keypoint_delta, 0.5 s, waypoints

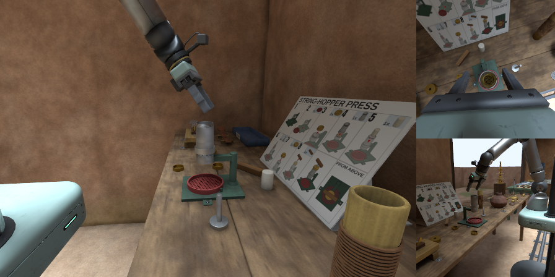R -2 44 531, 55 83 -8, -14 -1 -99, 75. Base. Camera 1052, 0 25 97, 100 1 0

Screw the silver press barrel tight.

R551511484343538520456537549
